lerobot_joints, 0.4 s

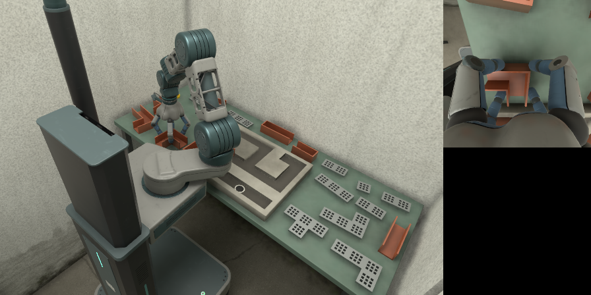R joints 37 -108 25 116 0 39 118, 310 232 39, 0 0 -100, 68 -73 0, 73, tips 0 -46 157, 44 0 157, 0 46 158, -46 0 158. Torso joints 564. Base. Camera -384 -527 857, 61 43 -66, 62 -78 6
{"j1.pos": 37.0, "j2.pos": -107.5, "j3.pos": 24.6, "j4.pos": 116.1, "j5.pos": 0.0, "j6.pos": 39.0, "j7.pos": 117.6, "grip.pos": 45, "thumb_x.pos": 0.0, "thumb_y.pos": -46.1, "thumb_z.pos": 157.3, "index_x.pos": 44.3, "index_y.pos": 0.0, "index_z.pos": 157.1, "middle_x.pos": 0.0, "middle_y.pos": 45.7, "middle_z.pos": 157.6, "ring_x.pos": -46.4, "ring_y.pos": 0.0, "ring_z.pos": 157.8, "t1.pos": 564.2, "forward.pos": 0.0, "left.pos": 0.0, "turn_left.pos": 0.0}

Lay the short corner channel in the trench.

{"j1.pos": 37.1, "j2.pos": -107.4, "j3.pos": 24.1, "j4.pos": 116.1, "j5.pos": 0.0, "j6.pos": 39.6, "j7.pos": 117.5, "grip.pos": 30, "thumb_x.pos": 0.0, "thumb_y.pos": -26.3, "thumb_z.pos": 151.6, "index_x.pos": 15.4, "index_y.pos": 0.0, "index_z.pos": 147.4, "middle_x.pos": 0.0, "middle_y.pos": 14.4, "middle_z.pos": 146.8, "ring_x.pos": -12.9, "ring_y.pos": 0.0, "ring_z.pos": 146.1, "t1.pos": 564.2, "forward.pos": 0.2, "left.pos": 0.0, "turn_left.pos": 0.0}
